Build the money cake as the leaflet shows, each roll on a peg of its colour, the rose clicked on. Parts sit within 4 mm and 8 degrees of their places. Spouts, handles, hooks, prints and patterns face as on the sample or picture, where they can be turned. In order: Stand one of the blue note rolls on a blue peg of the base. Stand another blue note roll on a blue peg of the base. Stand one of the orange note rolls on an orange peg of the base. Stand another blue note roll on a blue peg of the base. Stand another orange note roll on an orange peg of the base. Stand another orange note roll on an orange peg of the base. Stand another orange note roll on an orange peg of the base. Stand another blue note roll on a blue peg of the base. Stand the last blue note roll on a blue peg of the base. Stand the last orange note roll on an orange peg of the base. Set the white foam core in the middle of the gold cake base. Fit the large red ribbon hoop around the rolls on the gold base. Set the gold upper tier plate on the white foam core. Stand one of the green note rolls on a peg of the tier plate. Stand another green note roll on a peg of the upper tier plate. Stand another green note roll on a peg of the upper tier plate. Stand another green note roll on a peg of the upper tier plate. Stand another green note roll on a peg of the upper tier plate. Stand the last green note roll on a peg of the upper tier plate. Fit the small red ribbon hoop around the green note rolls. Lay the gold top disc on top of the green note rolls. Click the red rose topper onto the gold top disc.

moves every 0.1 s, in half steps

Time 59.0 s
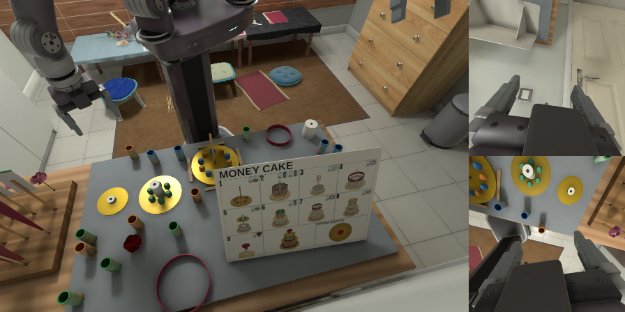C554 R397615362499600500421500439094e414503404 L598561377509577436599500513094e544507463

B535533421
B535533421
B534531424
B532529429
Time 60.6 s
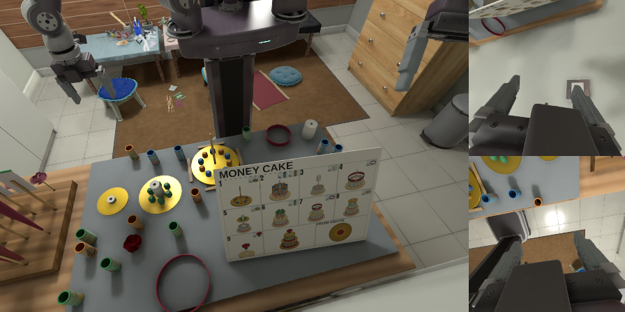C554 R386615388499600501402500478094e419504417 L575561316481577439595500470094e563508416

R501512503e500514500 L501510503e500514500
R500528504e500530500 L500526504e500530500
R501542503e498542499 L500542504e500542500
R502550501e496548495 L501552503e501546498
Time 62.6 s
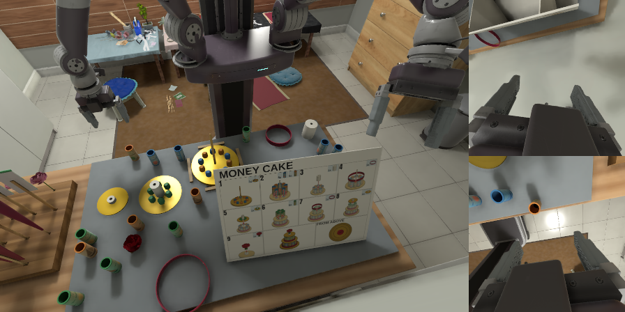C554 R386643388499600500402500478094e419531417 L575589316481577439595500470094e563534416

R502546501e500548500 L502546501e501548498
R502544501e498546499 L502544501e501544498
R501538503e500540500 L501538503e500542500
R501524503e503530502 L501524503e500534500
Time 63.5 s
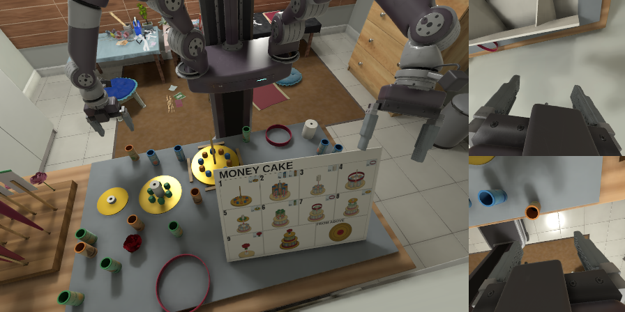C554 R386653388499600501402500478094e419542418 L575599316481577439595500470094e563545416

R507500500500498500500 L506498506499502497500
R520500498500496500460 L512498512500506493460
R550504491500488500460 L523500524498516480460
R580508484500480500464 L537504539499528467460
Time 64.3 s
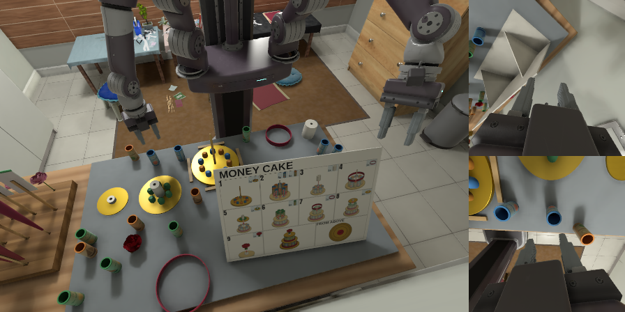C554 R421657380499600500413499452044e434540413 L589609334493587452560465428044e565541422

R624516473499470497500 L534606586523572451500
R600512479499476497500 L518614589527574453500
R564506488499484497500 L504616592527574456500
R534502495499492497500 L492616594530576460500
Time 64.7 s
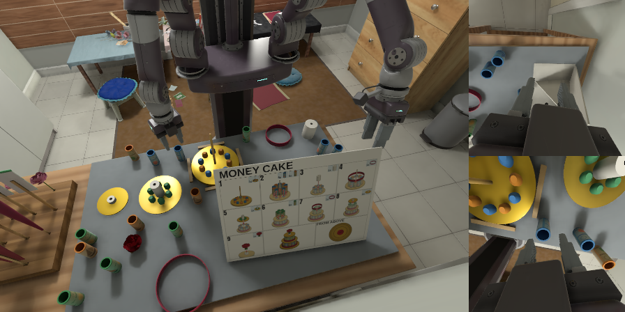C554 R438659376499600500421499439044e445541408 L592633352502595470502470405044e566542423

R513500498 L480612593529574464500
L472610591529572468500
L471596578525562475500
L476576562520548482500
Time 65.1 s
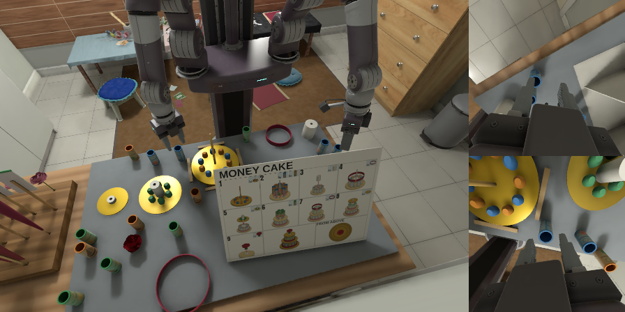C554 R439659376500600500421500439044e445541408 L586655369512598486451494413044e564545419

L485548540514530490500
L492524521508514495500
L498508508504504498500
L498500503
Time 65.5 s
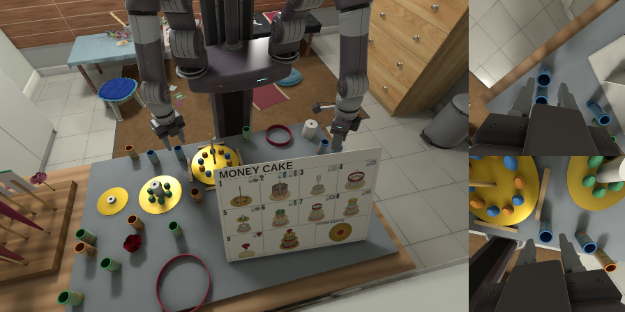C554 R439659376500600500421500439044e445541408 L585660372514598490442500418044e563548417

L499498502500500500500
hold
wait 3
L500498500
R500498504 L498496499
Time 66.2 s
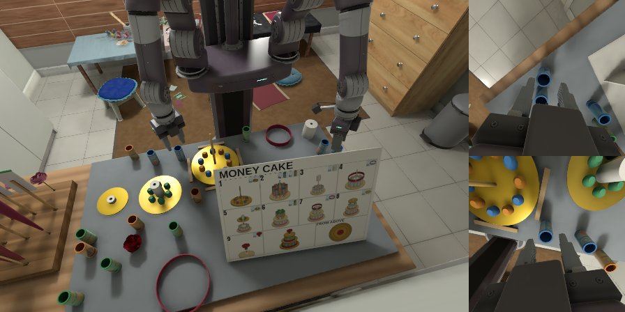C554 R439659376500600500421500439044e445541408 L585660372514598490442500418044e562548417

hold
hold
hold
R502510501500500500497
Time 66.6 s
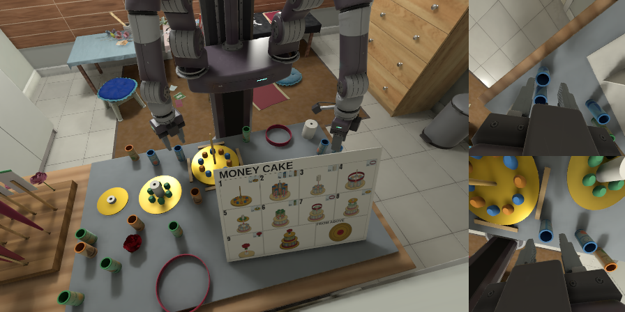C554 R439659376500600500421500439044e445541408 L585659372514598490442500418044e562548417

R502524501500500500496
R502532501
R502532501500500500497
R501524503
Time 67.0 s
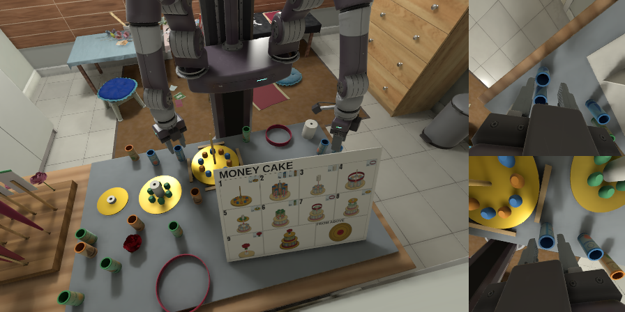C554 R440666376500600500421500439037e445545404 L585659372514598490442500418044e562548417

R501514503498500499497
hold
R499500502500500500497
hold
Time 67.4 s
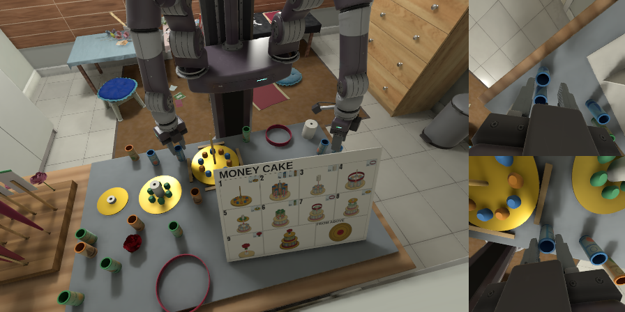C554 R440668376500600500421500439031e444546402 L585659372514598490442500418044e562548417

R500498500500500500497
hold
R501498503499500502497
hold
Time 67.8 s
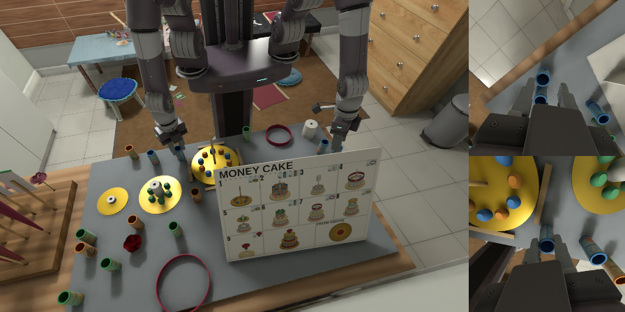C554 R440668376500600500421500439027e444546402 L585659372514598490442500418044e562548417

R501498503500500500500
R503492499500506500500
R508480495500514500500
R518456485500532500500
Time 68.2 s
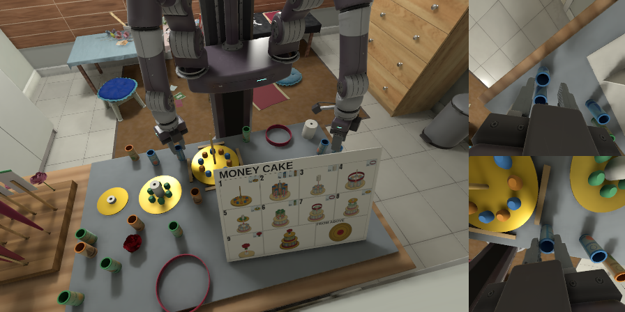C554 R440666375500600500418500443026e445545403 L585659372514598490442500418044e562548417

R532432475500552500500
R547418466500574500497
R556418459501590498496
R558440456501596498508
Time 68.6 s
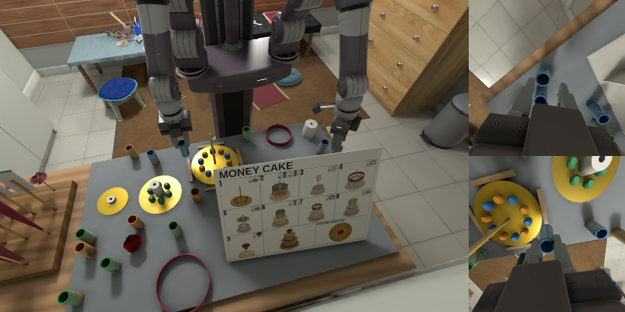C554 R449650369499600500401499489025e451538410 L585659372514598490442500418044e562548417

R558464456501596498500
R558484456499596497508
R558496456498596499500
R550500460500584500500
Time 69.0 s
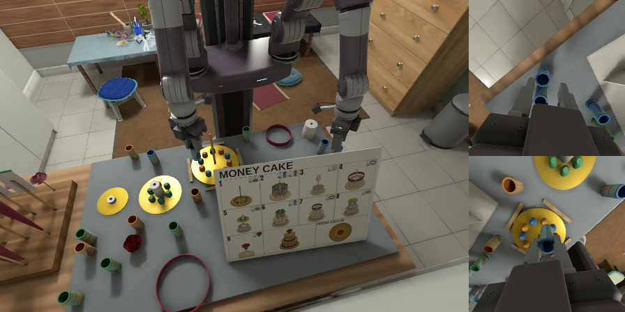C554 R461646359499600500417499556025e457539407 L585659372514598490442500418044e562548417

R541500471500568500500
R525500482498544499500 L499498502
R512500491498522499500
R504498498499508497500
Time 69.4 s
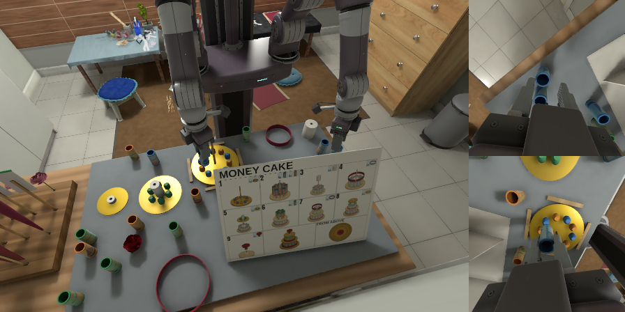C554 R467646355500600500442500581025e460541404 L585659372514598490442500418044e562547417

R502498501
hold
hold
R501504503499500502500 L503500502
